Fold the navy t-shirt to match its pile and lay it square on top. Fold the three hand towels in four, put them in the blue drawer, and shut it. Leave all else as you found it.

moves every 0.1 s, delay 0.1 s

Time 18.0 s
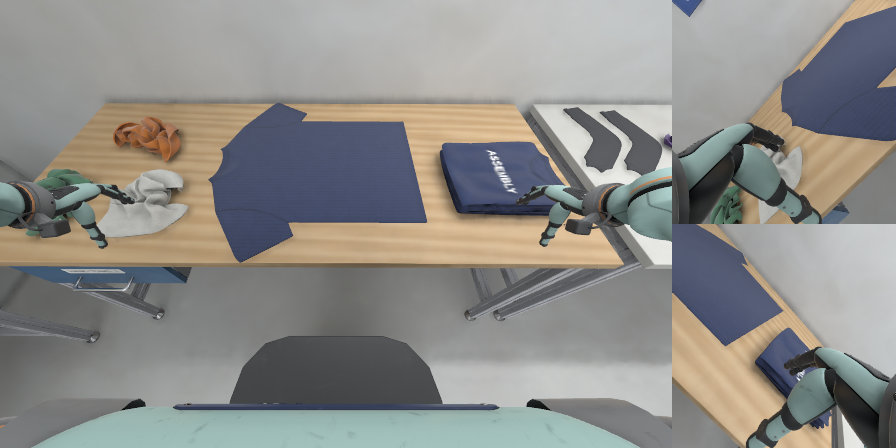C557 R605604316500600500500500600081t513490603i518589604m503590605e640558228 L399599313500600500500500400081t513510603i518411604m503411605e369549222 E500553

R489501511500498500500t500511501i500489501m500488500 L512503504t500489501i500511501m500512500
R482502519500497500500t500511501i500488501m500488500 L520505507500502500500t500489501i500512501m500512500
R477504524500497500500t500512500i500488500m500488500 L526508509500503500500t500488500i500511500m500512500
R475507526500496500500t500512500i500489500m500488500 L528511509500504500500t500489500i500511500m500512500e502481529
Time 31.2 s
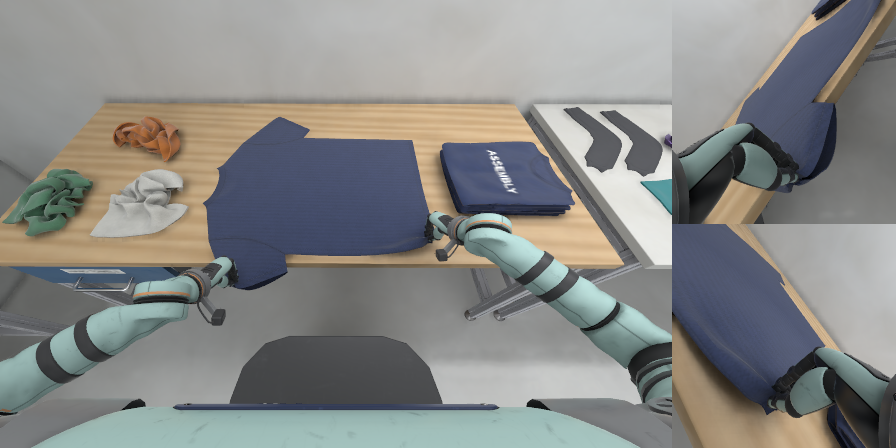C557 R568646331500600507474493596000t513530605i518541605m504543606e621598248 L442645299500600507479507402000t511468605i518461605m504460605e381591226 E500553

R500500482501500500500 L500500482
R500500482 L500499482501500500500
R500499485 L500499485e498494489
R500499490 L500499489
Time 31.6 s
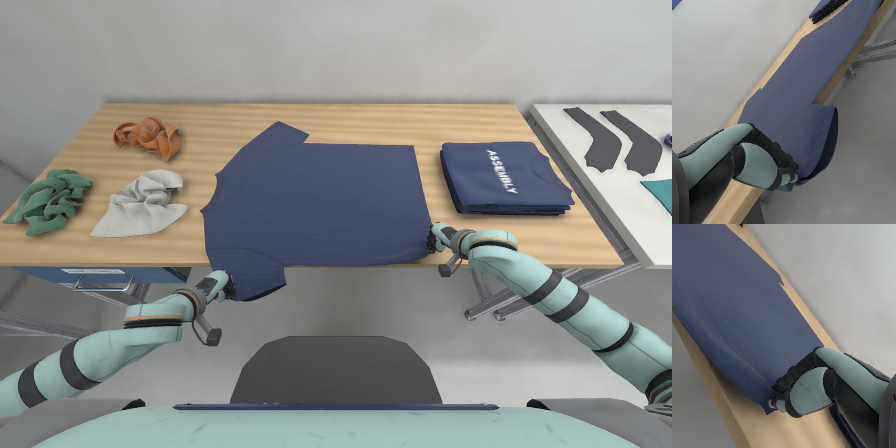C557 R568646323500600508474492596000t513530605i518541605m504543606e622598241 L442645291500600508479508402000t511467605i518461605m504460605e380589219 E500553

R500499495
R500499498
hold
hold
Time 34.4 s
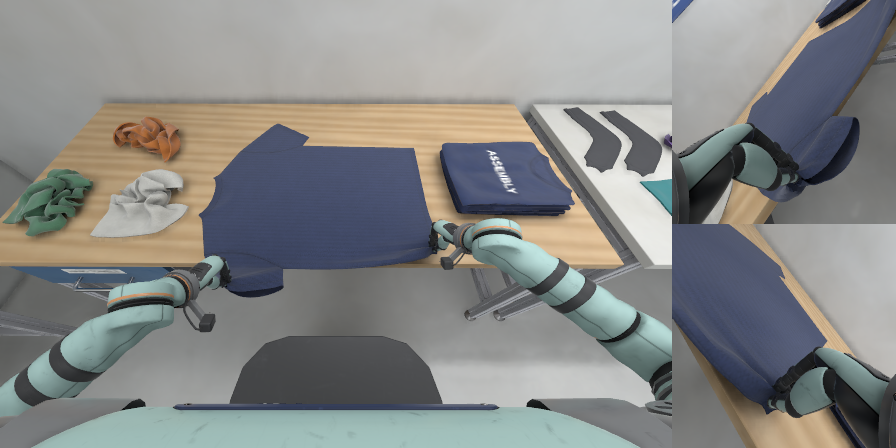C557 R568642323500600498478502597000t513530605i518541605m504542606e623596245 L442634297500600508480508402000t511467605i518461605m504460605e386597217 E500553

R500493504495502500500 L500484518
R501494504495502499500 L501483517500499500500
R501494505495502499500 L501482517
R501494505495502500500 L501482517499499500500
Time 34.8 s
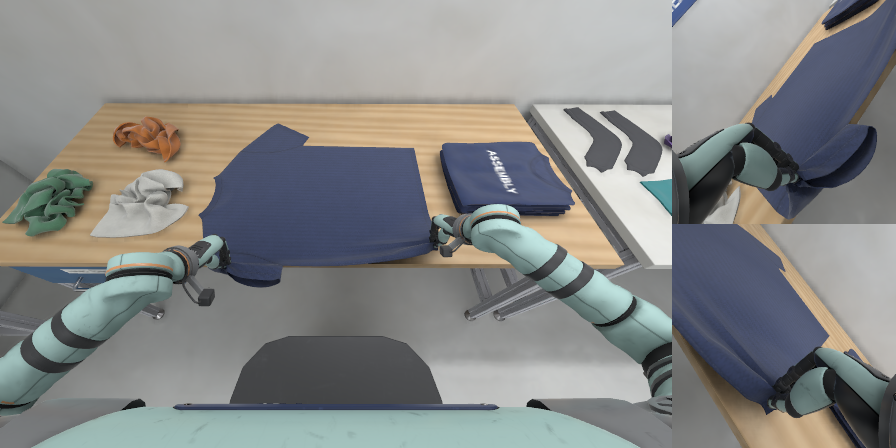C557 R568640325500600491481509598000t513530605i518541605m504542606e623595250 L443627306500600508480507402000t511467605i518461605m504460605e385597227 E500553

R501494505495502500500 L501483517499498500500
R500494506495502500500 L501484517499498500500
R500495506495502500500 L501485518499499500500
R500496506495502499500 L501486519499499500500
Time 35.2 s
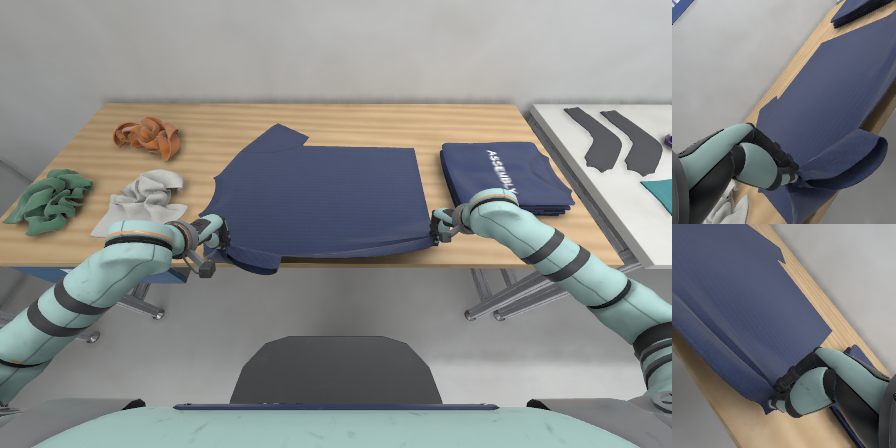C557 R568638327500599483484517597000t513530605i518541605m504542606e622593255 L443620314500600506482506402000t511467605i518461605m504460605e385596239 E500553

R500496506495502499500 L501488520498498499500
R501495506496501500500 L500489521
R501495506496501500500 L500489521499498500500
R500496506496502499500 L501490521499498500500
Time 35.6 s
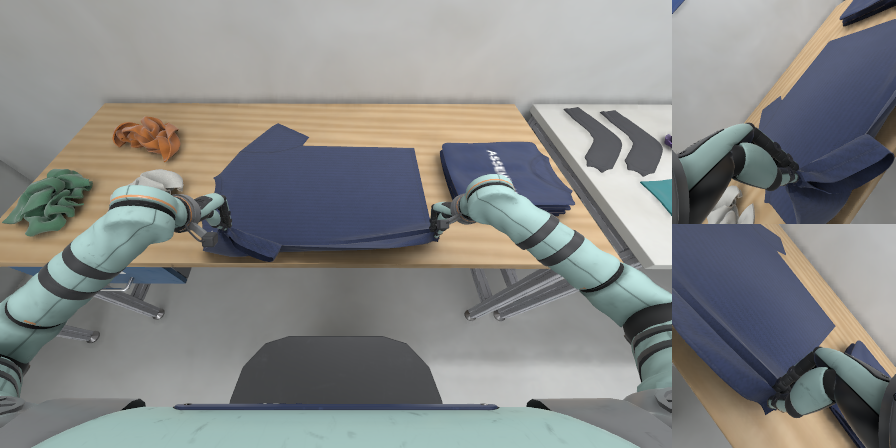C557 R569637330500597476486524596000t512529605i518541605m504542606e620592261 L443616323500600503485503401000t511467605i518461605m504460605e386594249 E500553

R500497506496502499500 L501492522499499500500
R500497506496501500500 L501494522499499500500
R501498507495501500500 L500495522499498500500
R501498507495502499500 L501497522498498500500
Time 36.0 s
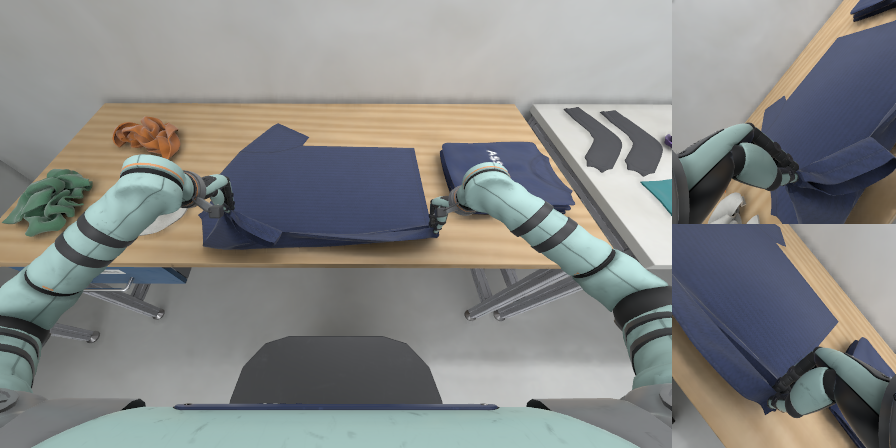C557 R569636333500595469489531594000t512529605i518541605m504542606e618590266 L443613333500600500487500401000t511467605i518461605m504460605e389593259 E500553

R500499507496502499500 L501499522498498500500
R500500507496502499500 L500500523499498500500
R500500507496502499500 L501502522499498500500
R500500506496501499500 L501504522498498500500
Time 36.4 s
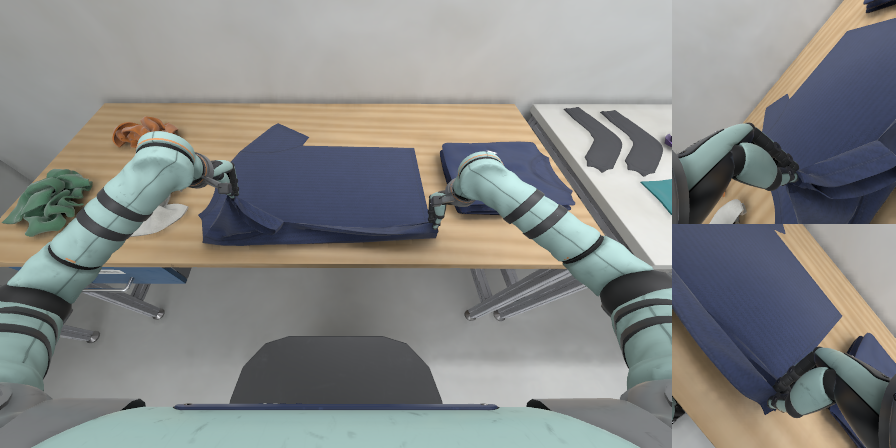C558 R569636336500593462492538592000t512529605i518541605m504542606e616589271 L444614343500600497490497401000t511467605i518461605m504460605e393592268 E500553

R500501506496501500500 L501505521498498500500
R500501506496502500500 L500506520499499501500
R500501505497501499500 L500505516499499501500
R500501503498501499500 L500504511
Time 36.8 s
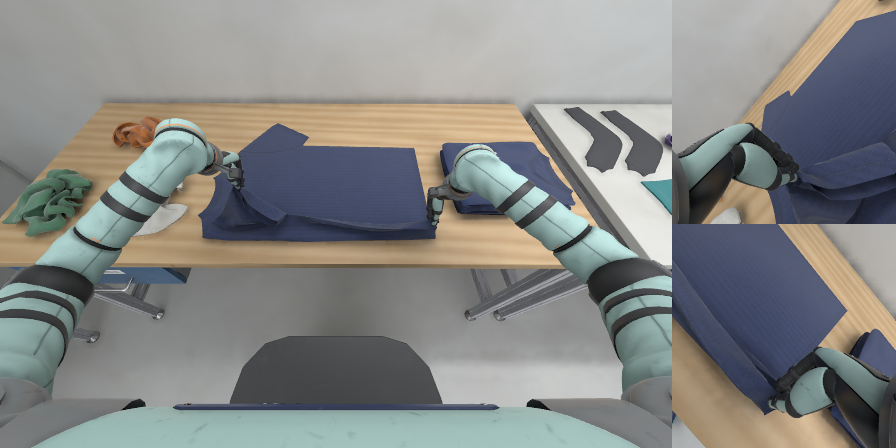C558 R569637339500590456494544590000t512529605i518540605m504542606e613588275 L444617353500600493492493401000t511467605i518461605m504460605e398591274 E500553

R500499501
L500499500
R500498499500500500500
hold
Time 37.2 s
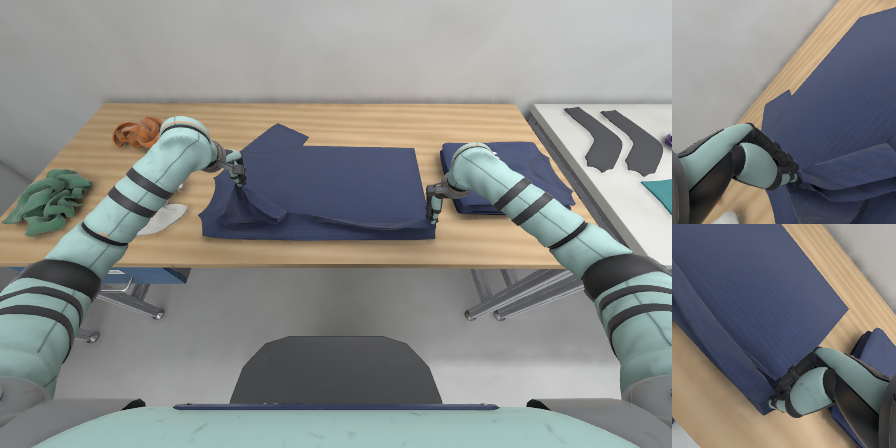C558 R569638340500589455495545589000t512529605i518540605m504542606e611588276 L444618355500600493493493401000t511467605i518461605m504460605e400591276 E500553

hold
hold
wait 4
R500499500498500500500 L500501503499499500500
R500499501497500500500 L500503507
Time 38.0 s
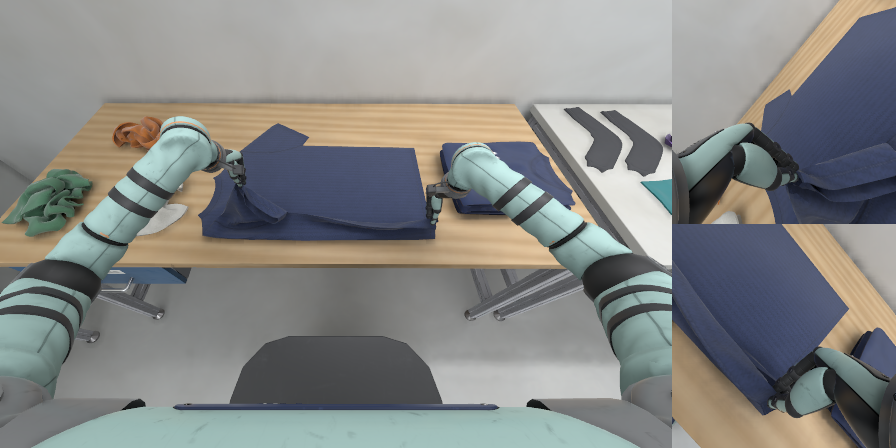C558 R569638340500589454495545589000t512529605i518540605m504542606e611588277 L444618355500600493493493400000t511467605i518461605m504460605e400591276 E500553

R500500504495501500500 L500506511499499500500
R501501505494501499500 L501509514498499500500
R501501504494500499500 L501511516498499500500
R500501505494501499500 L501510515499499500500
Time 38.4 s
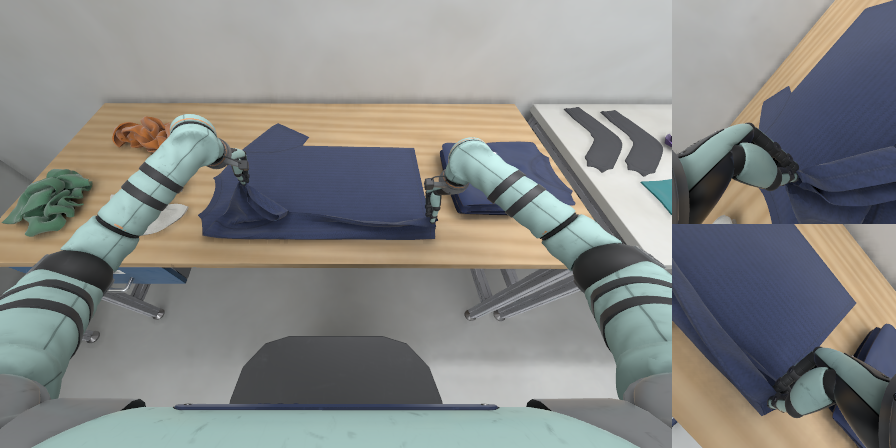C558 R569639341500585447496553585000t512529605i518540605m504542606e608587280 L444622361500599490495490401000t511467605i518461604m504460605e404591280 E500553

R500502505494501499500 L500511514499499500500
R500502504493501499500 L501512514499499500500
R500502504493501499500 L500512513498499500500
R501502504494501500500 L501512512
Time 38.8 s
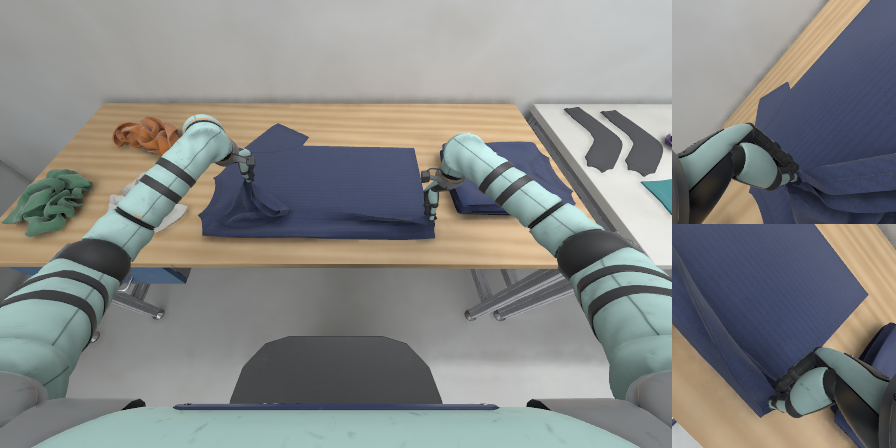C558 R569640344500579438498562579000t512529605i518540605m504542606e604586285 L444628368500599487496487401000t511467605i518461604m504460605e409591284 E500553

R501502504494500500500 L501514511500499501500
R500503504493500499500 L501514511500498501500
R500504504492501499500 L500514511
R501504504493500499500 L500515510501499500500
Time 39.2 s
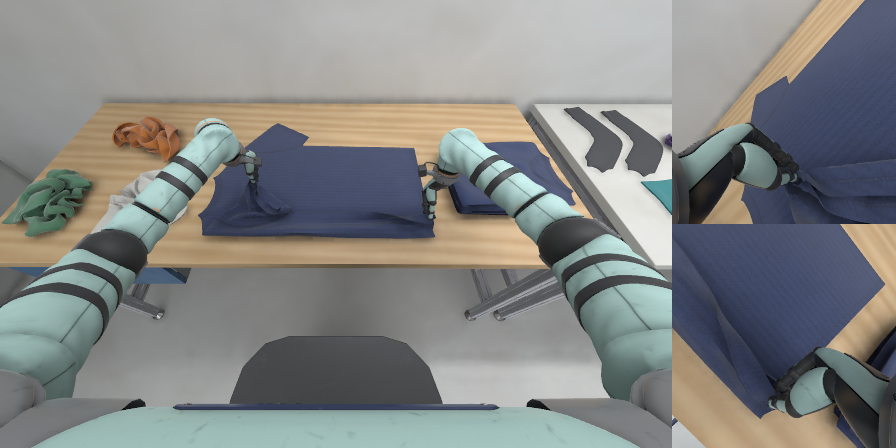C558 R569642346500572430499570572000t512529605i518540605m504542606e597585290 L445635373500599485498485401000t511467605i518461604m504459605e415590288 E500553

R500504504494500499500 L501515509501499500500
R500504503494500499500 L501515508501498500500
R500503502495500500500 L501512506
R499502501496500500500 L500508503
